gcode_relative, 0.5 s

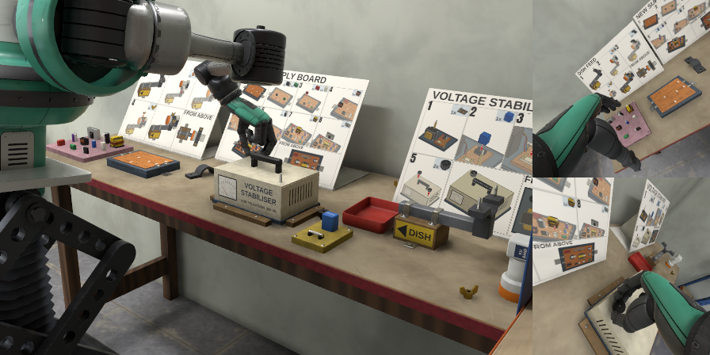R 556 -85 830, 1 1 -100, 42 -91 0, 21, tips 15 27 124, 24 62 126, 6 65 125, -10 40 66, -22 39 60. L 389 452 981, 0 0 -100, -100 0 0, 96, tips 15 12 123, 21 -106 124, 4 -106 125, -13 -107 122, -28 -104 102. Base. Camera -419 -915 1192, 73 60 -32, 64 -77 1

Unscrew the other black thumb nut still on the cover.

T1 G91 G1 X-0.3 Y0.3 Z-1.1 A-0.7 B0.3 C59.8 S3.3
T1 M100 (thumb) 1.2 14.7 -3.9
T1 M100 (index) -1.2 -4.3 -2.7
T1 M100 (middle) 0.0 -6.0 -1.9
T1 M100 (ring) 0.0 -0.1 -2.4
T1 M100 (little) 0.5 0.0 -1.7
